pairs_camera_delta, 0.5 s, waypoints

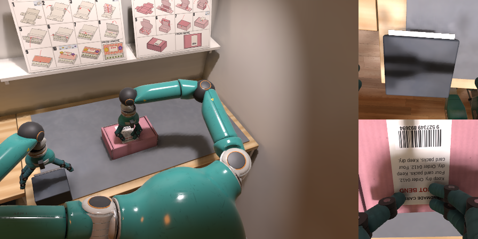R -226 76 1218, -13 70 70, 87 -26 42, 31, tips 0 -26 146, 12 22 147, -12 22 146. L -483 209 997, -12 71 69, 88 -24 41, 126, tips 0 83 141, 12 -82 143, -12 -82 142. Base. Camera 1024, 13 -71 -69

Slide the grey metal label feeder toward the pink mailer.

R: position x=+0 y=-21 z=+29 rotation rx=-0.1 ry=+0.3 rz=-0.7 grip=-3 thumb thumb_x=+0 thumb_y=+3 thumb_z=-1 index index_x=+0 index_y=+0 index_z=+0 middle middle_x=+0 middle_y=+0 middle_z=+0 | L: position x=+0 y=+0 z=+0 rotation rx=+0.0 ry=-0.1 rz=-0.1 thumb thumb_x=+0 thumb_y=+1 thumb_z=+0 index index_x=+0 index_y=+0 index_z=+0 middle middle_x=+0 middle_y=+0 middle_z=+0 | base forward=+0 left=+0 turn_left=+0.0
